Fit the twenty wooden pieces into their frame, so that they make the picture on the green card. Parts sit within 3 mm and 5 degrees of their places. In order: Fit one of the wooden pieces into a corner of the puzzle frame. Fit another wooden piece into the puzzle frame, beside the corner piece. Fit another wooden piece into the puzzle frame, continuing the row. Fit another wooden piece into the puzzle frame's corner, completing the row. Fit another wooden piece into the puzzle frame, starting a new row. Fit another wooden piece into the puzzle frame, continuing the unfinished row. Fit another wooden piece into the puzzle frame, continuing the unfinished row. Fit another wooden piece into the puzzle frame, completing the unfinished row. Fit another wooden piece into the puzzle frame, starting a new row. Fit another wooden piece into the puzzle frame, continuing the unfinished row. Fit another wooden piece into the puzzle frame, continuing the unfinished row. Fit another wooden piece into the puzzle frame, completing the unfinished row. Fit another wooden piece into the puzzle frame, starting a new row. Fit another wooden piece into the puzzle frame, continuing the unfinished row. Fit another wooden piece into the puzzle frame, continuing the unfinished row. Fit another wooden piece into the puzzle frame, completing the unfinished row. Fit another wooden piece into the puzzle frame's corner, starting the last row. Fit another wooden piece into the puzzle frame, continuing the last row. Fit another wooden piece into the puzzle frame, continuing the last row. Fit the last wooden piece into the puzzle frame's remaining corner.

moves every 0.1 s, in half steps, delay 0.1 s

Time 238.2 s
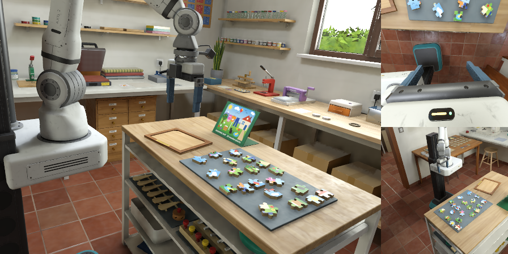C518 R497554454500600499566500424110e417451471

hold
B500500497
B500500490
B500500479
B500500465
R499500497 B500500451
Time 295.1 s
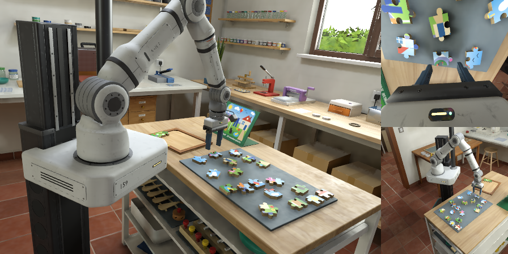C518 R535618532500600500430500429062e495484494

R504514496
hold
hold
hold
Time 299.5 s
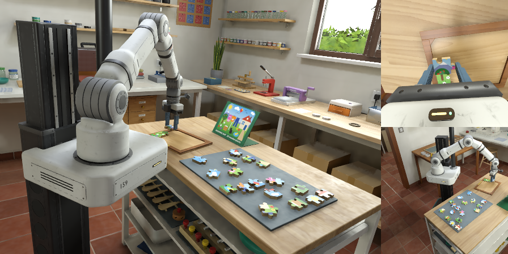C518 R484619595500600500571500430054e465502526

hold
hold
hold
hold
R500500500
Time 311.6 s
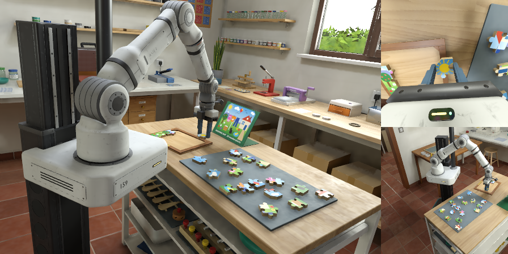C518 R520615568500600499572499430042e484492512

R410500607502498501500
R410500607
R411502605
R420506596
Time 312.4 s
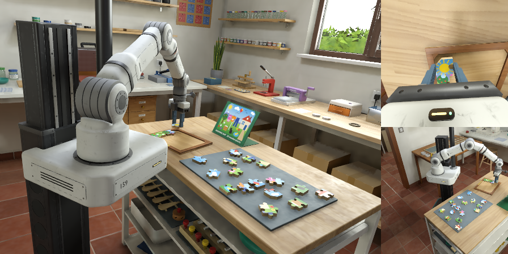C518 R491619604500600500572500431042e468509529

R496514504500502500500
hold
R502502501500500500500
hold
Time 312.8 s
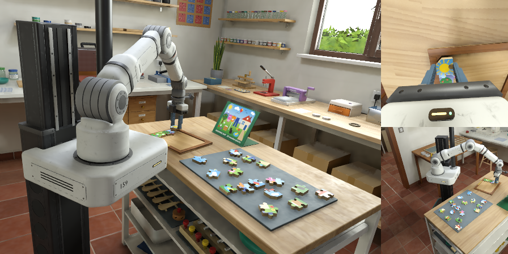C518 R491621604500600500572500430042e468511530

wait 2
R501504498
R502508496
R502508496
R501504498
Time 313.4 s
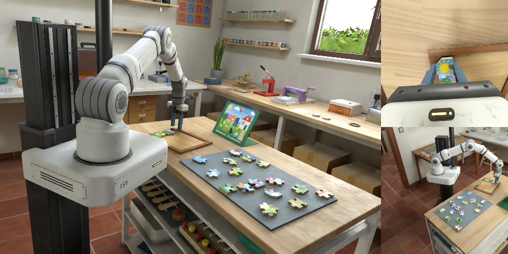C518 R491622604500600500572500430042e468512530

R500504500
R500504500
R500504500
R500504500
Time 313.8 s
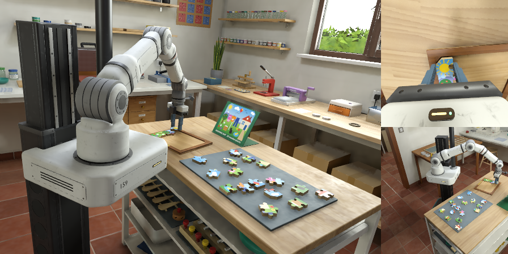C518 R491623604500600500572500430042e468512530

R500504500
hold
hold
R500500500
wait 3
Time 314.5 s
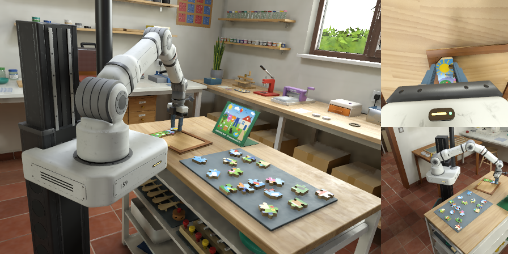C518 R491623604500600500572500430042e468513531

R499500497
R499502497500502500500
hold
R501504498
R500506500
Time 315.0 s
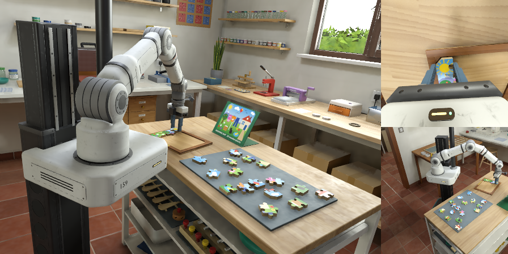C518 R491624604500600500571500430042e468512531

R500506500
R500506500
R500506500
hold
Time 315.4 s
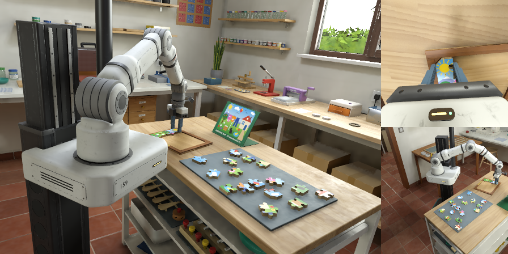C518 R491625604500600500571500430042e468513531

R500502500500500500510
R500502500500500500507
hold
hold
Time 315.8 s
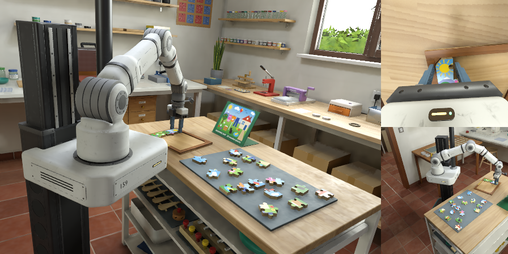C518 R491626604500600500571500430049e468514531

hold
hold
R500486500
R502472496500502500500
R507458481500510500500
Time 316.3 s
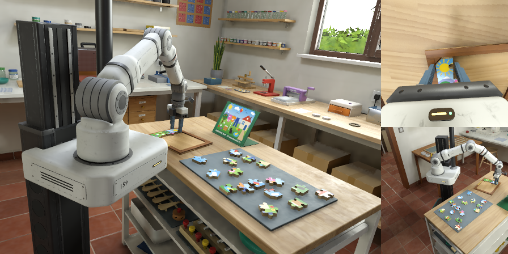C518 R491623604500600500571500430049e468512530

R516454459500524500500
R529460425500546500500
R541472393500564500500
R547488371500576500500
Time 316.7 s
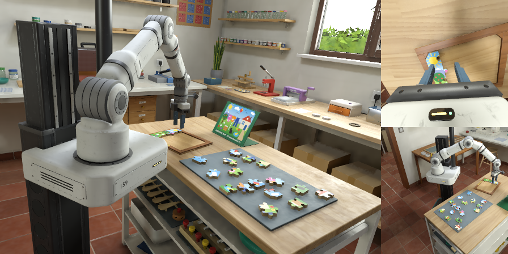C518 R495616593500600500553500415049e470502525

R550494366499582502500
R549500363497584501500
R551498364498586499500
R551498364498588499500
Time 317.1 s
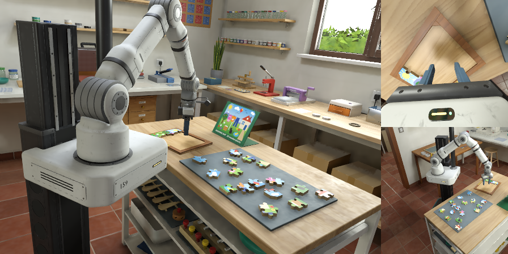C518 R506615562500600500490500400049e477485509

R550498366498590499500
R550500366497590501500
R550500366500592500500
R550500366500596500500
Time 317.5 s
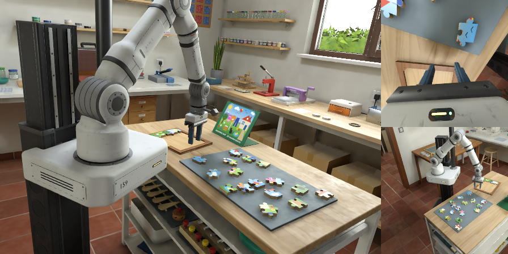C518 R516615534500600501432500427049e485477495

R550500366498598499500
R550500366497598501500
R551500369498596499500
R544504381498590499500
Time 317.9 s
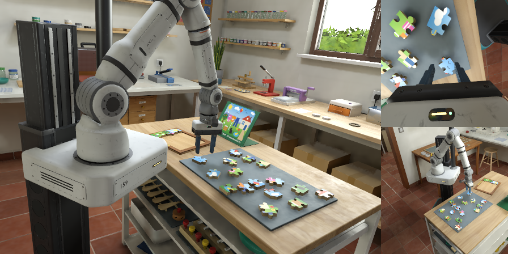C518 R524615510500600501402500479049e490474485

R539508401498578499500
R528514427498558499500
R520518452498538499500
R509516478498518499500
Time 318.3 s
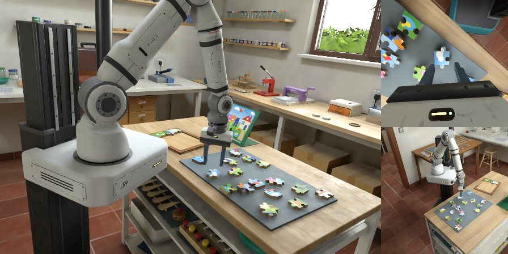C518 R531618490500600500405500531049e498473473

R505512494
R502508501500500500500
hold
R500500500
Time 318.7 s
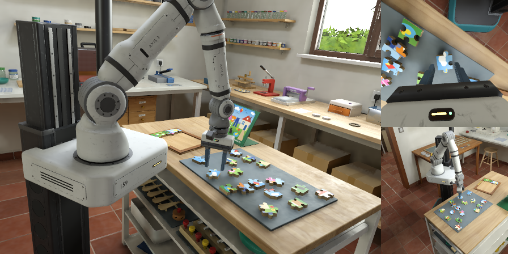C518 R531619489500600500406500534049e500475473

hold
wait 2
R499510502
R499520502
R499522502
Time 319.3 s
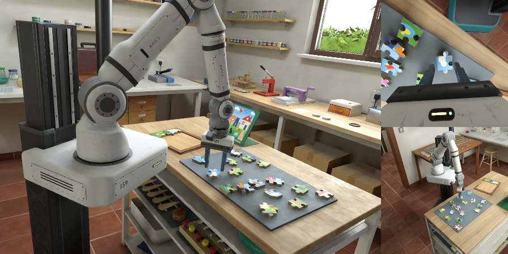C518 R531621489500600500406500533049e501476474

R502518501
R500514500
R500510500
hold
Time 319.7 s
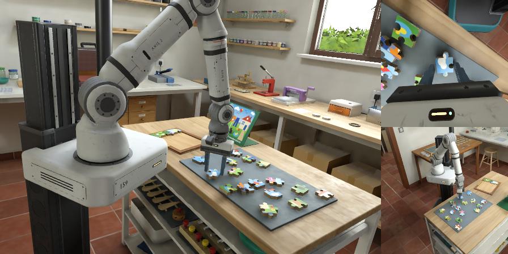C518 R531624489500600500406500533049e503478475

hold
R500500500500500500460
R500500500500500500460
R500500500500500500460
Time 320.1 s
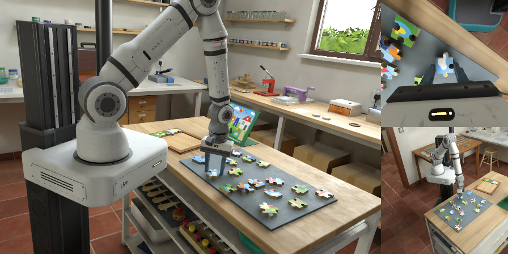C518 R531625489500600500406500533043e503478475

R500500500500500500490
R500500500500500500490
R500500500500500500490
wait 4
R500486500
R498470504500498500500
R494460517500492500500
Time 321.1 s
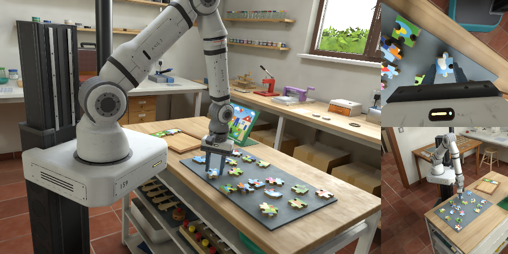C518 R531622489500600500406500533043e502476474

R486460538500484500500
R476468573500472500500
R466478602500462500500
R460488619499456502500
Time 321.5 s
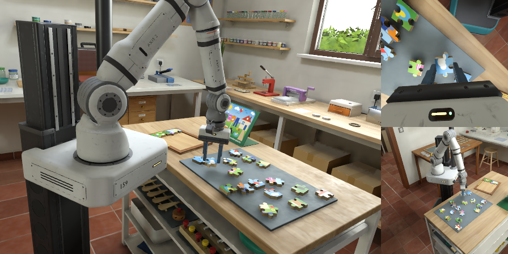C518 R527615503501600500401501515043e494473479

R459496625499454502500
R458500627502454501500
R457502629502456501500
R458500627502458501500
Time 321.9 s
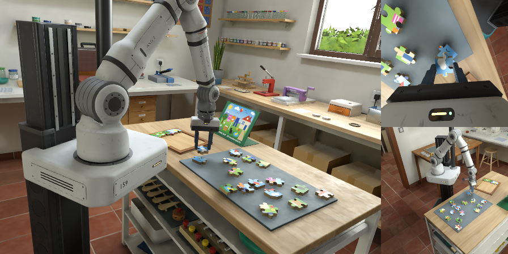C518 R519615529500600499401500483043e487477493

R458502627502460501500
R458502627502462501500
R457500629502464501500
R457500629502466501500
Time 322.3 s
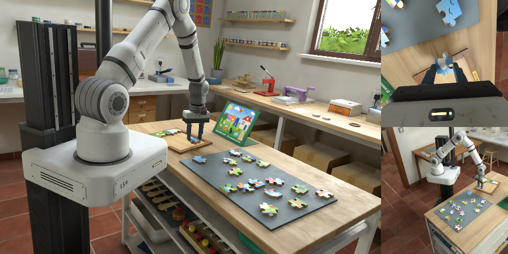C518 R511615555500600499410500457043e480484506

R458500627502466501500
R459502625502468501500
R461502621502470501500
R466506608500474500500
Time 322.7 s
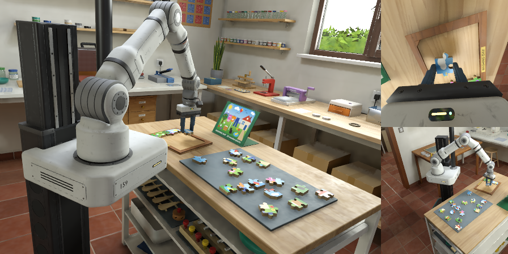C518 R503615581500600500422499438043e475494518

R470512590500478500500
R479518563502486501500
R486520540502492501500
R495518520503496499500
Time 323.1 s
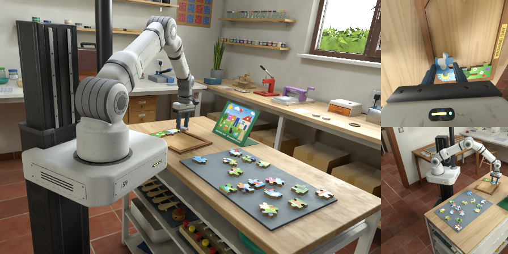C518 R498618595500600499429499429043e472504525

R499514506
R500508500
hold
R500500500
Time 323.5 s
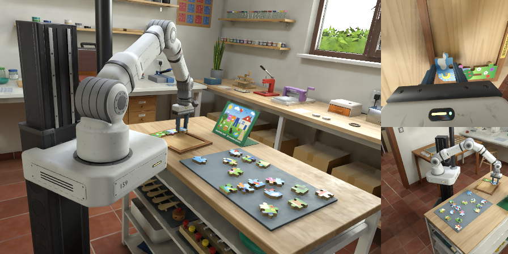C518 R498620596500600500430500429043e472506526

hold
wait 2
R500504500
R500508500
R501508498
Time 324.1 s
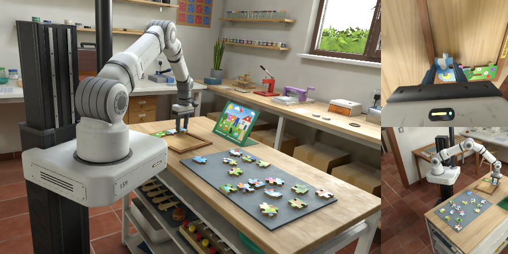C518 R498621596500600500430500429043e472506527

R501504498
R500504500
R500504500
R500504500
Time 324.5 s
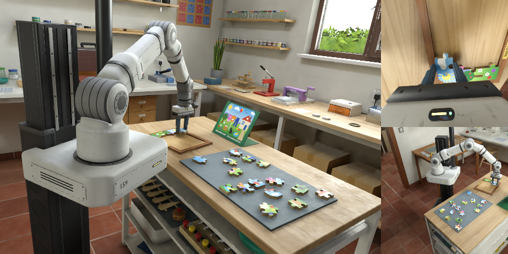C518 R498622596500600500430500429043e472507527

R500502500
R500502500
R500504500
hold
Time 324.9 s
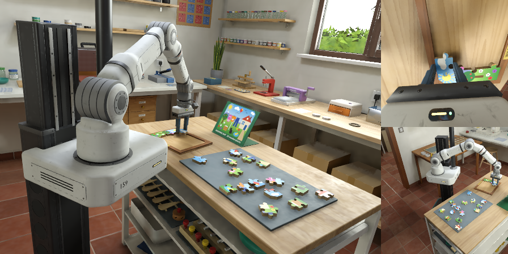C518 R498623596500600500430500429043e472508527

hold
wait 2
R501500503
R501502503
R500504500
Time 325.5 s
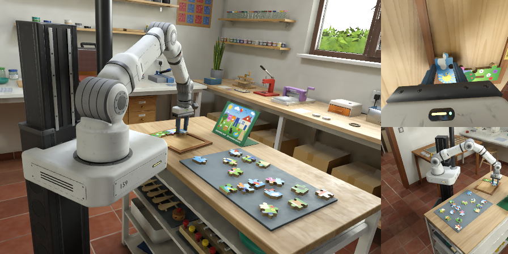C518 R498623597500600500430500429043e472508527

R500506500
R500506500
R500506500
R500506500
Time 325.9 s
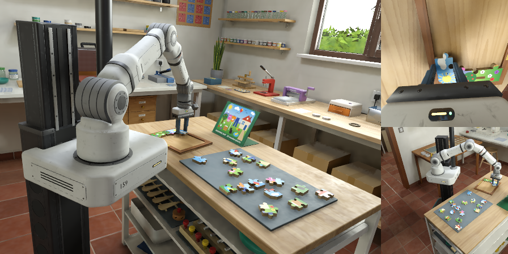C518 R498624597500600500430500429043e473509528

hold
R500502500500498500510
R500500500500498500507
hold
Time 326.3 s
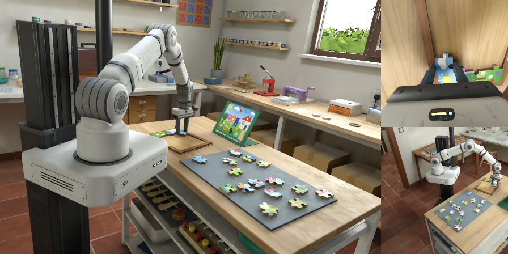C518 R498625597500600500431500428050e473509528

hold
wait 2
R500488500
R502474496
R513460484500498500500
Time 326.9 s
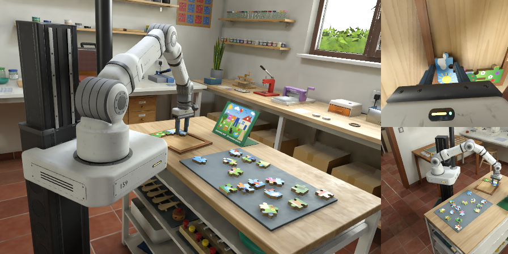C518 R498624597500600500431500428050e473509528

R526456466500494500500
R549462439500488500500
R568474414500484500500
R581488397500480500500
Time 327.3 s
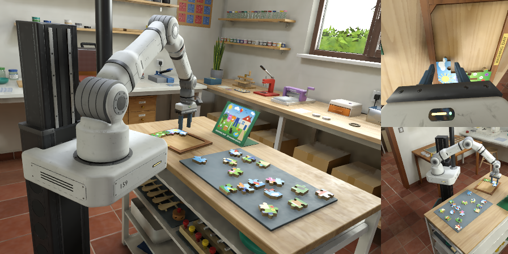C518 R505616588500600500435500424050e477498519

R585496393500480500500
R586500391498480499500
R586498391498482499500
R586500391498484499500
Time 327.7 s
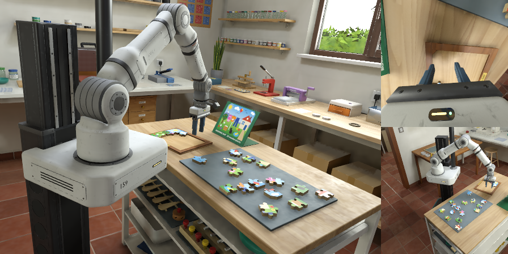C518 R520615568500600501445501417050e484492511

R585500393500484500500
R585500393500484500500
R585498393500484500500
R586500391498484499500
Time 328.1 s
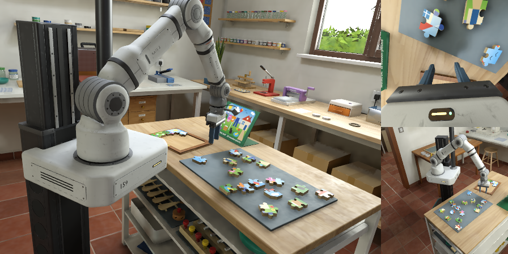C518 R539615543500600501456501410050e497487496

R586500391498486499500
R586500391498486499500
R585498393498486499500
R587498394498486499500
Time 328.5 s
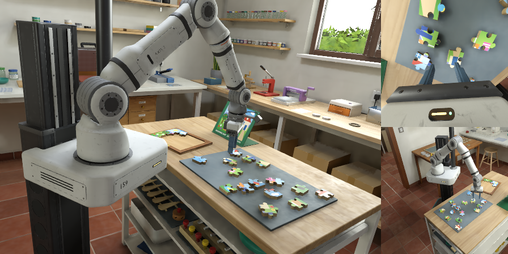C518 R557615520500600500466500406050e507487484

R587500394500484500500
R585500393500484500500
R582502396500484500500
R574504407498486499500
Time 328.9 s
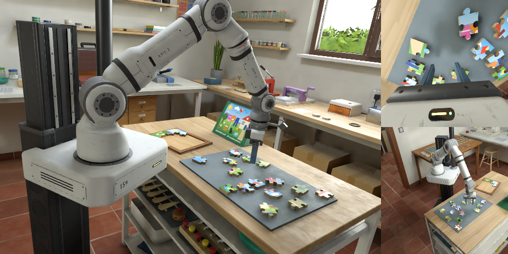C518 R572615500499600501476500403050e514488475

R562508422498488499500
R547514443499492497500
R530518463499494497500
R513516482
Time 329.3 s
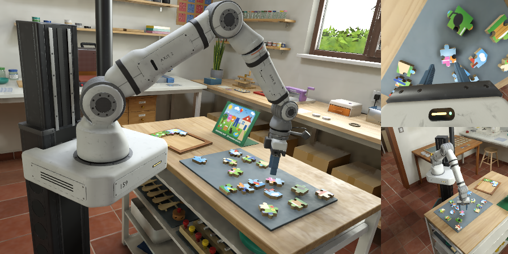C518 R585617484500600500484500401050e521493465

R504512496
R500506500500500500500
hold
hold
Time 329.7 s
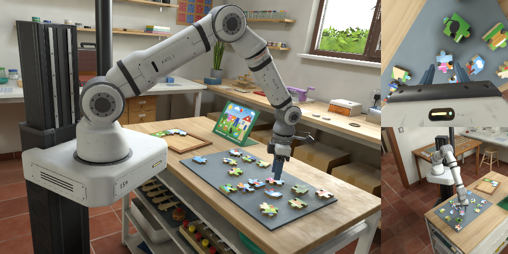C518 R586619481500600500486500401050e523495464

hold
R498510499
R499520497
R499524497
R500518500
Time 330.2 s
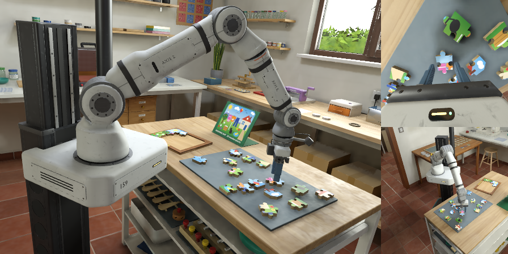C518 R586622481500600500486500401050e524497465

R500512500
R500508500
R500506500
hold
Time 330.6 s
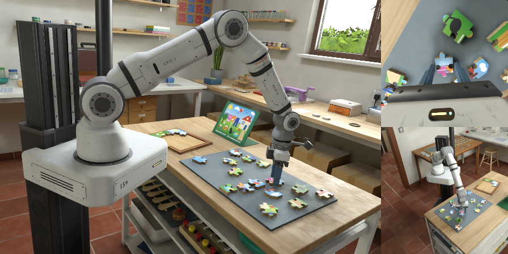C518 R586625481500600500486500401050e525498465

hold
R500500500500500500460
R500500500500500500460
R500500500500500500460
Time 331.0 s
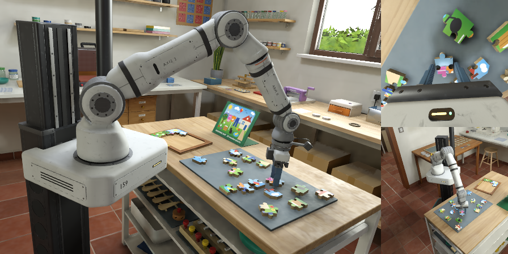C518 R586625481500600500486500401043e525498465

R500498500500500500460
R500498500500500500490
R500500500500500500490
R500500500500500500490
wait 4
R498486499
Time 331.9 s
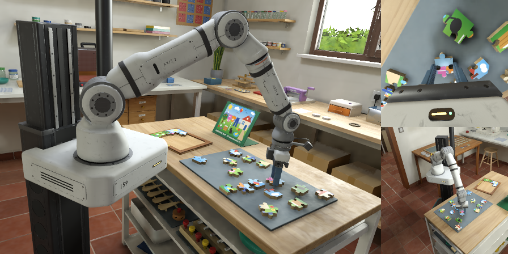C518 R586625481500600500486500401043e525498465

R496470503
R486458515500496500500
R470458532500492500500
R446466558500486500500
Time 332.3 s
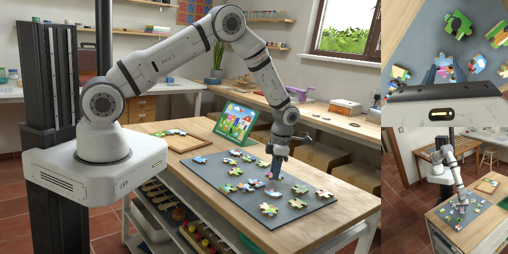C518 R584618484500600500488500401043e521493466

R425478581500482500500
R412488594499478502500
R407496599499474502500
R406500598502472501500
